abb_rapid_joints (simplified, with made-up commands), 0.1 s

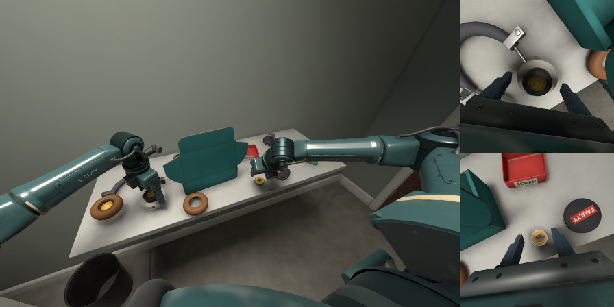R joints 79 70 -96 120 -131 66 73, 474 -319 58, 49 -10 -86, -21 -98 0, 56. L joints 73 18 -76 72 -109 92 -5, 543 80 47, 2 0 -100, -84 -55 -1, 98. Torso joints 357. Base. Head -23 38. Camera 109 -34 498, 73 -31 -61, -39 -92 0
T_ROB_R: MoveAbsJ [79.2,69.8,-96.4,119.6,-131.0,65.8,72.6], v10, fine, tool0;
T_ROB_R: g_MoveTo 56.0;
T_ROB_L: MoveAbsJ [72.9,17.7,-76.5,71.9,-108.6,91.9,-5.0], v10, fine, tool0;
T_ROB_L: g_MoveTo 98.2;
Set_torso [357.5];
Set_base [0.0,0.0,0.0];
Set_head [-23.1,37.8];

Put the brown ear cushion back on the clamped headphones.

T_ROB_L: g_MoveTo 103.7;
